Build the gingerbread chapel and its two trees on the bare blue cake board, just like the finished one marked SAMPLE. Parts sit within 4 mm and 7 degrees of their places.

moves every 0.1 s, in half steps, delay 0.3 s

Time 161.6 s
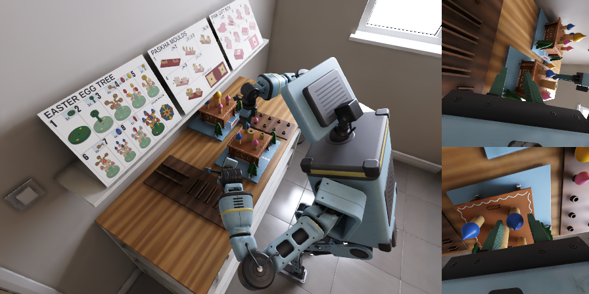C548 R533716487501600500551500586048e604667518 L501713414486566574537434566033e525689299

R532506580
R536536586e550520540
R536554586e553528540
R534558582e547528534
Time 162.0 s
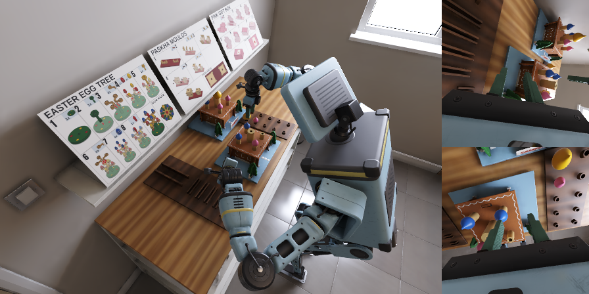C548 R538705498501600500551500586048e609663521 L501713413486566574537434566033e525689299

R534562579
R531566576
R529570572
R526574564
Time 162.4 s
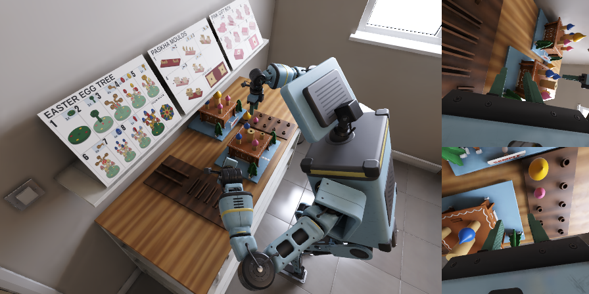C548 R546716516501600500551500586048e620668529 L501713413486566574537434566033e525689299

R519570547
R511558529
R503538511
R501516501
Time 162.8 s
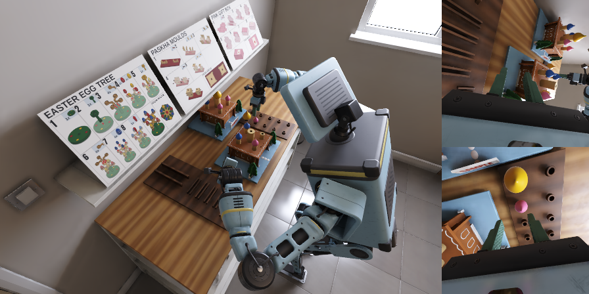C548 R552732531501600499551500586048e628676534 L501713414486566574537434566033e525689299

hold
R500500500
hold
R500508500
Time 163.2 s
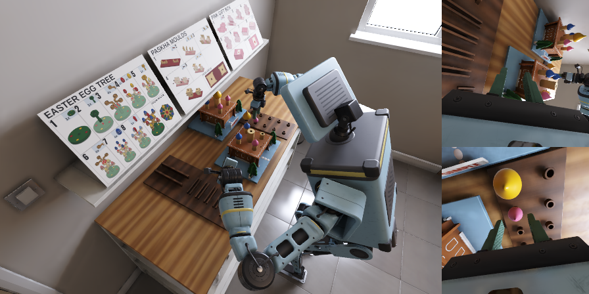C548 R553739533501600500551500586048e630680535 L501713413486566574537434566033e525689299

R500522500499500501500
R500534500
R500540500
R501540499
R500532500
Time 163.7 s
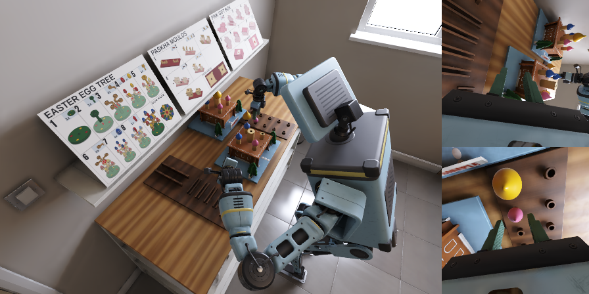C548 R553741533501600499551500586048e630681536 L501713413486566574537434566033e525689299

R500522500e496500499
Re496494499
hold
hold
